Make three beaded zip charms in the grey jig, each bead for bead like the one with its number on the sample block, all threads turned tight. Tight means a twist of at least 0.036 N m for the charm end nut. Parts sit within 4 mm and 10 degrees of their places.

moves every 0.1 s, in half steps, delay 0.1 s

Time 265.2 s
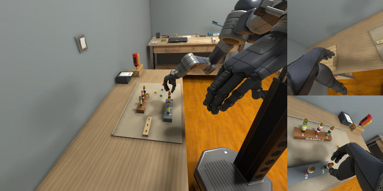C534 R530619439500600500436500577020t515529625i524564625m507564625r490540566l479539559e598597470 L545551314500600500599500516096t515512623i521394624m504394625r487393622l472396602e579526385

R492488444500474500500e462488495
R490498443500474500500e466488495
R492510451500478500500
R495518466500484500500
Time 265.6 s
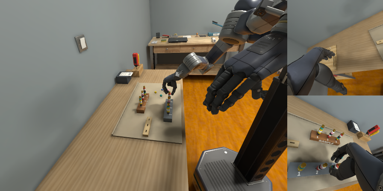C534 R528617427500600500422500563020t515529625i524564625m507564625r490540566l479539559e591595469 L545551314500600500599500516096t515512623i521394624m504394625r487393622l472396602e579526385

R500522483
R501522494
R502514499
hold
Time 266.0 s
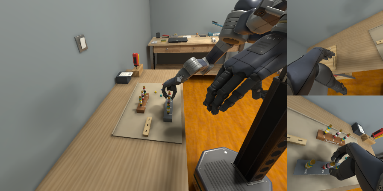C534 R527621423500600501419500559020t515529625i524564625m507564625r490540566l479539559e592595468 L545551314500600500599500516096t515512623i521394624m504394625r487393622l472396602e579526385

hold
hold
R503496500498484501500
R501496502498464501500e521490536
R501496502500434500500
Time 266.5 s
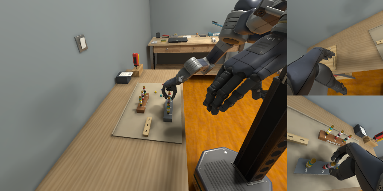C534 R527621423500600500414500551020t515529625i524564625m507564625r490540566l479539559e593596469 L545551314500600500599500516096t515512623i521394624m504394625r487393622l472396602e579526385

R501498502500406500500e539452591
R504498502498396501500
R504498502498394501500e517410599
R503500500500400500500
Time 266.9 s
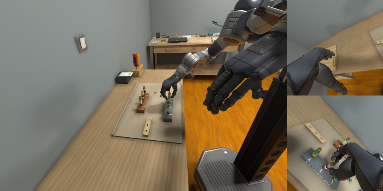C534 R527622424500600500401500484020t515529625i524564625m507564625r490540566l479539559e600586487 L545551315500600500599500516096t515512623i521394624m504394625r487393622l472396602e579526385

R502498499500408500500
R499496498498414501500
R498496501498420501500
R498496501498424501500
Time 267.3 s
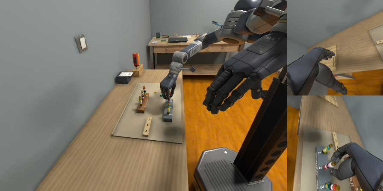C534 R527622424500600501434501425020t515529625i524564625m507564625r490540566l479539559e596564502 L545551314500600500599500516096t515512623i521394624m504394625r487393622l472396602e579526385

R499496498498420501500
R499496496498414501500
R499496496497408500500
R500498497500400500500
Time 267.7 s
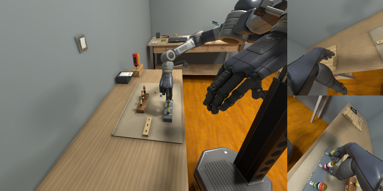C534 R527622425500600501482500402020t515529625i524564625m507564625r490540566l479539559e586559500 L545551315500600500599500516096t515512623i521394624m504394625r487393622l472396602e579526385

R500500497498394501500e410486444
R499498496498394501500
R499498496501394502500e413474427
R502498496501394502500
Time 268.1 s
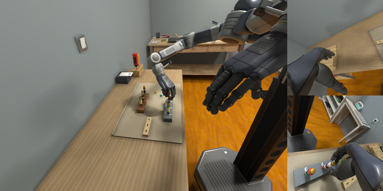C534 R526621424500600499565499424020t515529625i524564625m507564625r490540566l479539559e568557488 L545551314500600500599500516096t515512623i521394624m504394625r487393622l472396602e579526385

R503498498501394502500e431472422
R503500498501394502500
R503498498501400502500t500506500i500495500m500496500e457476435
R503498498500412500500
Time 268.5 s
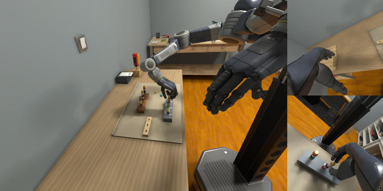C534 R526622424500600499600500494020t515529625i524564625m507564625r490540566l479539559e554552472 L545551314500600500599500516096t515512623i521394624m504394625r487393622l472396602e579526385

R502498499500446500500i500495500m500496500
R502500499500502500500t500505500i500495500m500496500e496498495
R503500500500554500500t500505500i500495500m500496500e512508523
R502500503500588500500t500505500i500494500m500495500
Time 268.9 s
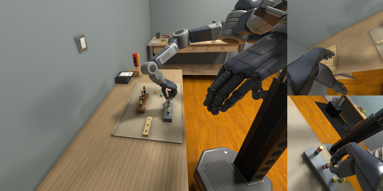C534 R526621423500600499598500521009t515535625i524559626m507560625r490540566l479539559e550549466 L545551314500600500599500516096t515512623i521394624m504394625r487393622l472396602e579526385

R502500503500604500500t501500499i499500499m500495500e543526563
R504498502500608500500t502506498i499497499m499499499
R504498499500610500500t502511496i498496498m499498498r500500498l500500498e567528575
R504498499500610500500t502515496i499493498m499497498r500500497
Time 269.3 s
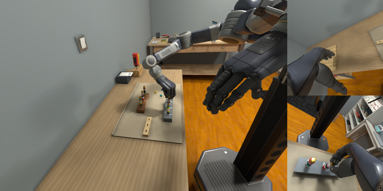C534 R526622424500600500581500441006t515536625i524557626m506557625r490540566l479539559e559554480 L545551315500600500599500516096t515512623i521394624m504394625r487393622l472396602e579526385

R504498499500608500500t502513496m500496498l501500497e587526568
R504498499500608500500t502511496i498492497r500500497e589516561
R504498499499606498500r500500497l501501498
R504498499500598500500t502510497r500500497l500500498e572500541 L503500498
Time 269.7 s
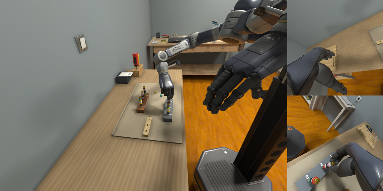C534 R526622424500600501520501402003t514539624i525557626m506557625r490540563l479539556e578559495 L545551315500600500599500516096t515512623i521394624m504394625r487393622l472396602e579526385

R503498498500592500500
R505498496500586500500r500500497l500500498e550508518
R506500495498582501500e559556496
R504498495500582500500e555582477
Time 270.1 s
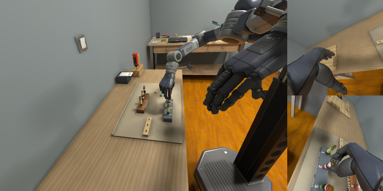C534 R527622424500600500445500416004t514538624i524557626m506557625r490540559l479540554e592560502 L545551314500600500599500516096t515512623i521394624m504394625r487393622l472396602e579526385

R500498497500584500500r500501498l500501498
R500498497500588500500
R502500499502596499500
R500500500502604499500r499501499l500501499
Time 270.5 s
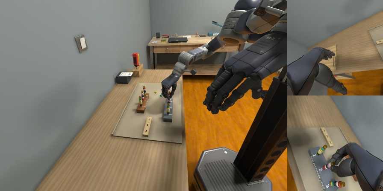C534 R527621424500600499409500459004t514538624i524557626m506557625r490541557l479541552e602578495 L545551315500600500599500516096t515512623i521394624m504394625r487393622l472396602e579526385

R502500499502610499500
R502500499502610499500e451560392
R503502498503602498500r500502499
R504504499503592498500t503509497i499494498r500501499e436516423
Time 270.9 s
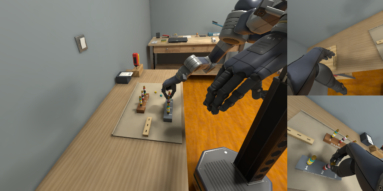C534 R526621423499600498411500546004t514538624i524557626m506557625r490542557l478541551e598595473 L545551314500600500599500516096t515512623i521394624m504394625r487393622l472396602e579526385

R506504498503564498500t501504499i499497499m500499499
R504500499502532499500t500499500i500501500m500501500r500499501
R504498499502512499500t500498500i500502500m500502500
Rt500497500i500503500m500503500
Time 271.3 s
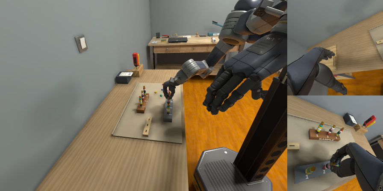C534 R527621423499600499437500577006t513537624i524558626m506558625r490542556l478542551e589598461 L545551314500600500599500516096t515512623i521394624m504394625r487393622l472396602e579526385

Rt500496500i500504500m500504500
Rt501495500i499504500m500505501r500499502l500499503
R502500499m500502501r500499504
Rt501498500l501498506
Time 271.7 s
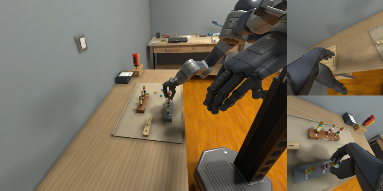C534 R527621423500600500437500577015t514532624i524563626m506562625r490541558l478541552e588597461 L545551314500600500599500516096t515512623i521394624m504394625r487393622l472396602e579526385

R503500500500494500500l500500504
R503502500500480500500i500499500r500499505l500500503
R502502499499458498500l500500502
R503500500500428500500m500501500r500500504e549494554
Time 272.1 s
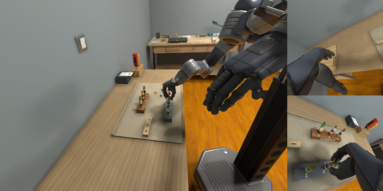C534 R527622423500600500428500570017t514531624i523563626m506562626r490540563l478540557e590598462 L545551314500600500599500516096t515512623i521394624m504394625r487393622l472396602e579526385

R501498502498406501500e558478579
R501496502498398501500l501500501e550460592
R503498500498398501500
R503500500498398501500e517424599
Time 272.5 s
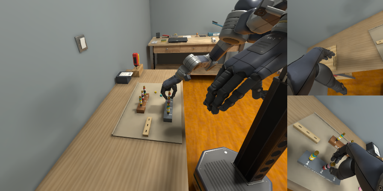C534 R527622424501600500400501507017t514531624i523562626m506563626r490540566l479540559e601593478 L545551314500600500599500516096t515512623i521394624m504394625r487393622l472396602e579526385

R503498500498400501500l500499501
R503498500500406500500
R500498500498412501500
R499496498497416500500
